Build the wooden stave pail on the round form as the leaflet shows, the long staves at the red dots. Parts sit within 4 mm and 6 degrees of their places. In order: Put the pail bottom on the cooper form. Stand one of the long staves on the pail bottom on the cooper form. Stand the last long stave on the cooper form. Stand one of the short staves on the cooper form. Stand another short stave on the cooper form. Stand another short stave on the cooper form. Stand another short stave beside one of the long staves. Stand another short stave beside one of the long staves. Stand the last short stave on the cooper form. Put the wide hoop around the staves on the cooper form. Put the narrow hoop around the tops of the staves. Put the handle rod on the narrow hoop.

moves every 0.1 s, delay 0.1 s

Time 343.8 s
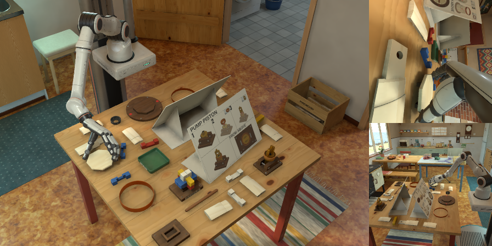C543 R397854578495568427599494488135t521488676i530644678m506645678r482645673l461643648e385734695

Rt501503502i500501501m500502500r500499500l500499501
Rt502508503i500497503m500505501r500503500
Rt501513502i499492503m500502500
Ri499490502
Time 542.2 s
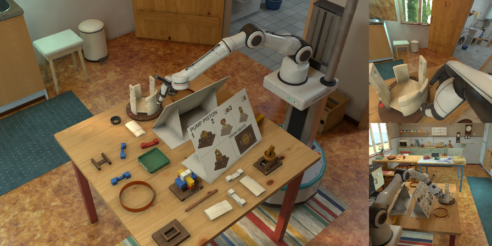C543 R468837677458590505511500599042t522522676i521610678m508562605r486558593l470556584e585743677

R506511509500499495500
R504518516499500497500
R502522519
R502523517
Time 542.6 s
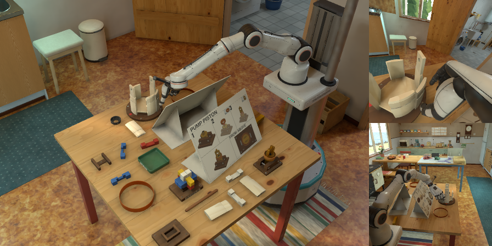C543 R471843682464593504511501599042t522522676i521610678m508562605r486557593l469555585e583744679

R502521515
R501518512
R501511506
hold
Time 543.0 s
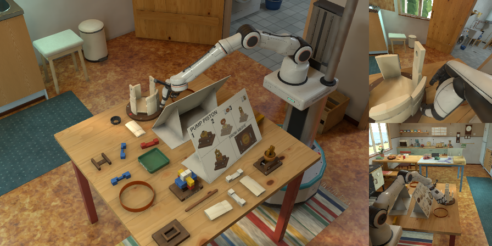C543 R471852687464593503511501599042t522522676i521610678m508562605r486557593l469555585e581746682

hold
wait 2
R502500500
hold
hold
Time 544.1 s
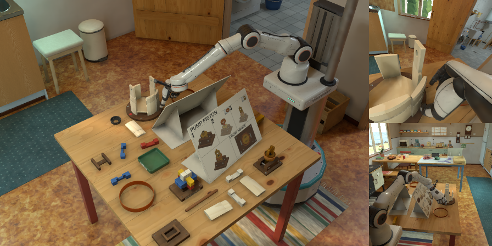C543 R470852687464593503511501599042t522522676i521610678m508562605r486557593l469555585e581747682

R497500501501500499500
R497501501
R497501500
R496500501
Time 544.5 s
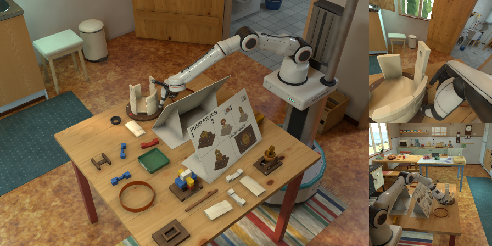C543 R469852688465594504511500599042t522522676i521610678m508562605r486557593l469555585e580749682

R496500501t500501500
R497501501
R498500500
hold
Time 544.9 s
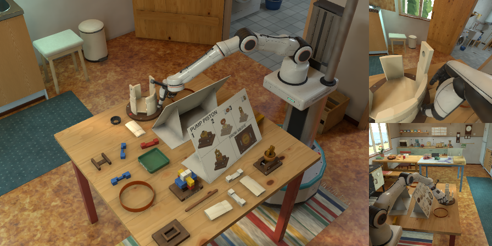C543 R467852688465594504511500599042t520523676i521610678m508562605r486557593l469555585e579751682

hold
R503500500
R505500500
R506500500t502500501
R506500500
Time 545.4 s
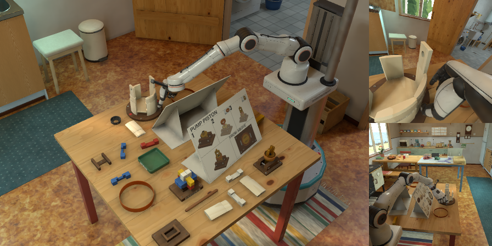C543 R467852688465594504511500599042t521523676i521610678m508562605r486557593l469555585e580750682

R507500500t500499500
R505498500t500500499
R503495500
R503495500
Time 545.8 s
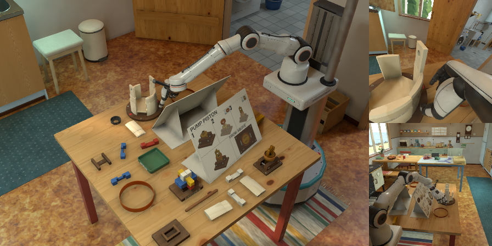C543 R470851688465593504511500599042t522523677i521610678m508562605r486557593l469555585e581748682

R503495500
R503495500
R502494500
R502495500
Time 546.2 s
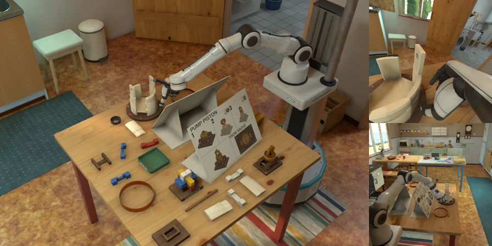C543 R470849687465593504511500599042t522523676i521610678m508562605r486557593l469555585e582746682

R502495500
R502495500
R502495500
R502495500
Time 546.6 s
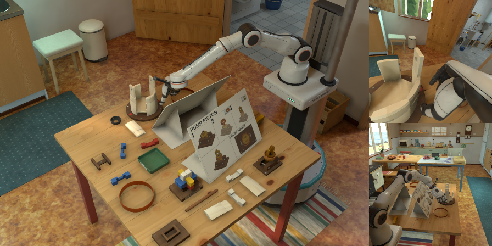C543 R471846687465594504511500599042t522523676i521610678m508562605r486557593l469555585e582744682

R502494500
R502494500
R502494500
hold
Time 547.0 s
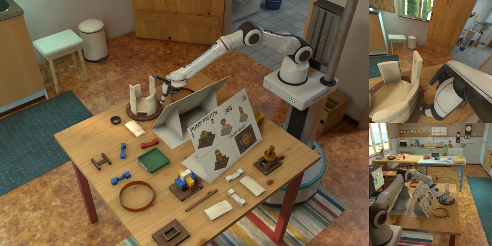C543 R471844687465593504511500599042t522523676i521610678m508562605r486557593l469555585e583743682

R501499501
hold
hold
R502499500i500501500
R505495501498502499500
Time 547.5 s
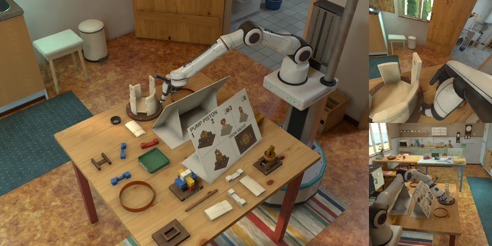C543 R471843687465594504511500599042t522523676i521610678m508562605r486557593l469555585e583742682

R510490502495505499500
R518481503490510497500
R525473502486514496500
R530462497481516495500
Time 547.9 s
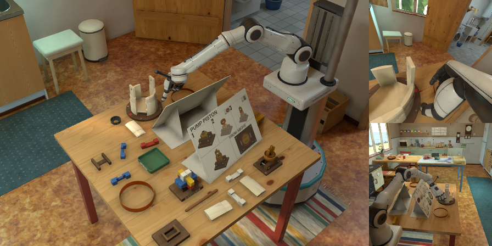C543 R476839688467594500519507598042t522523676i521611678m508562605r486557593l469555585e586737684

R533458489477516494500
R531452481475515494500
R528451473474512495500
R523449466474509498500
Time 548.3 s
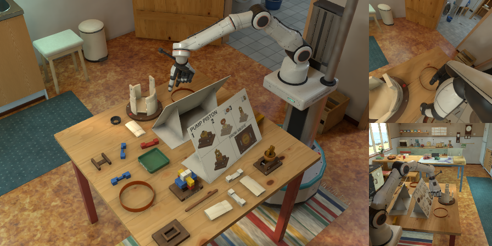C543 R489820682470592477543535583042t522523676i521611678m508562605r486557593l469555585e595723692

R519449462475506500500
R515449458476504501500
R511450456476502503500
R507451454478501505500
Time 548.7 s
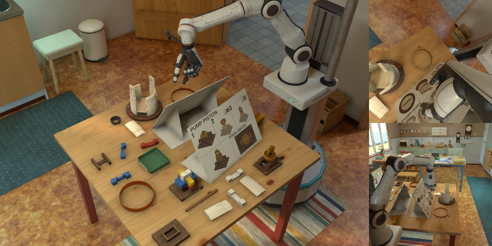C543 R497797664465579449551562560042t522523676i521611678m508562605r486557593l469555585e606712696

R505452454479500506500
R504454451480499507500
R502457451482499508500
R502457447482499509500
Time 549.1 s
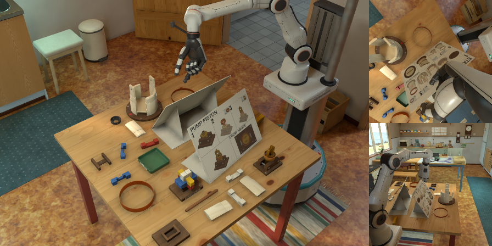C543 R498775642458557429545581538042t522523676i521611678m508562605r486557593l469555585e614706697

R503459444483499509500
R504465443484500508500
R505468440484500507500
R508473437484500505500
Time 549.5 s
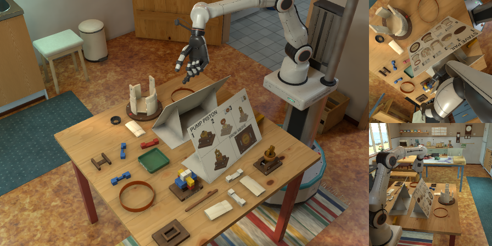C543 R499757617453533418535592517042t522523676i521611678m508562605r486557593l469555585e619704695

R511478435484500503500
R515485434485500501500
R518490435485500499500
R521496435485500496500
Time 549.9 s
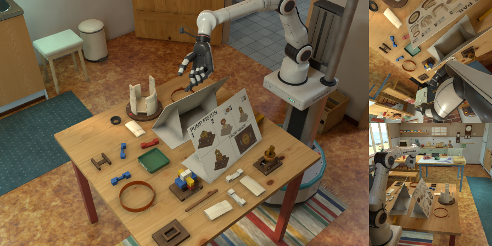C543 R503746588451513414531595496042t522523676i521611678m508562605r486557593l469555585e620705689

R524502436486500494500
R528508435486500491500
R529513436487500489500
R530519439488501487500
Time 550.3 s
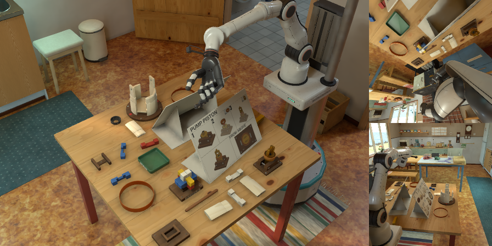C543 R512745559451500413540589477042t522523676i521611678m508562605r486557593l469555585e618708681

R532525440487502484500
R531531444488502482500
R530536449489503481500
R529544452490505480500
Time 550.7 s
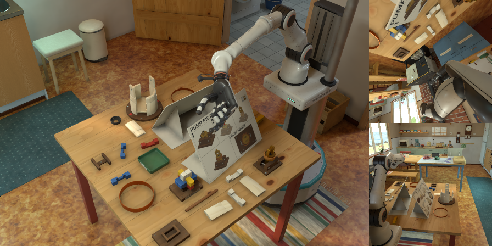C543 R524755533447497415558571461042t522523676i521611678m508562605r486557593l469555585e616715669

R526548457491506480500
R523555462492508478500
R519558469493509478500
R516562476495510479500
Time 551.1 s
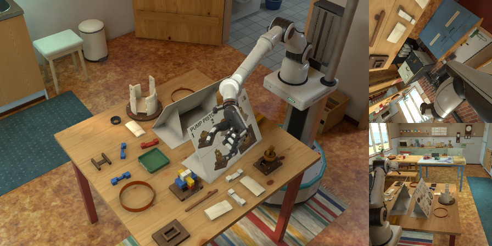C543 R535775513438505422572543446042t522523676i521611678m508562605r486557593l469555585e615725657

R514566482497511480500
R512568488499512481500
R511569494500512482500
R510569499501513483500
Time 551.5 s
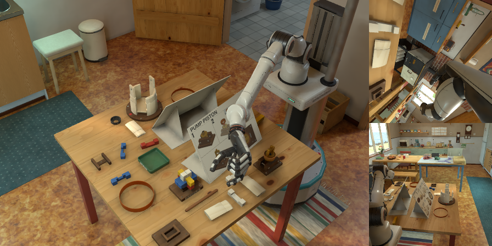C543 R540804505429522433571518431042t522523676i521611678m508562605r486557593l469555585e615736646

R510569503502513484500
R509565506503511486500
R508562508504509487500
R507551508503507491500
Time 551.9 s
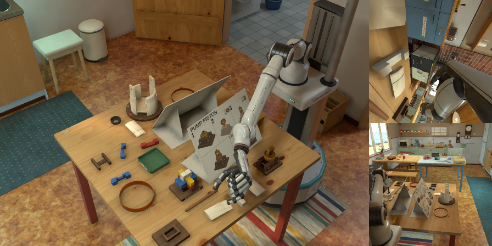C543 R543834505426542447559503419042t522523676i521611678m508562605r486557593l469555585e615747639

R505539506502505494500
R503525504501503497500
R502514503
R502505502500500500500
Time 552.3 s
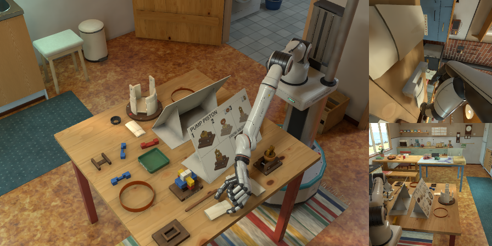C543 R545852508427552455552500415042t522523676i521611678m508562605r486557593l469555585e615755636

hold
R500500501
hold
hold
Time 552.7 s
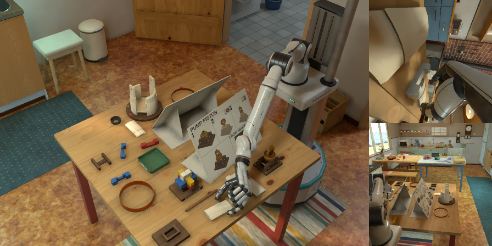C543 R545853508427552455552500415042t522523676i521611678m508562605r486557593l469555585e615756636

R502502503
R503503504500499500500
R503503504
R502503505500499500500
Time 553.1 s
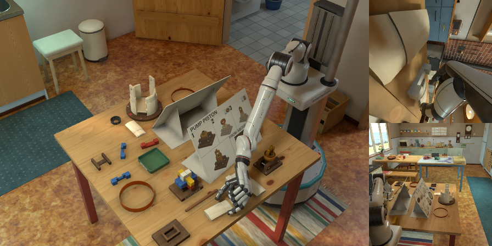C543 R546854508427552455553500415042t522523676i521611678m508562605r486557593l469555585e615756636

R503504505
R503504504499499500500
R503504503
R501506503500499500500
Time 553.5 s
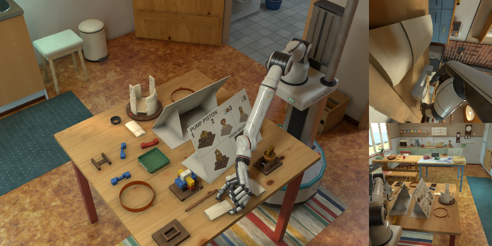C543 R547856510428551454554500416042t522523676i521611678m508562605r486557593l469555585e615755636

R500506502
R500506502
R500505501
R500505501
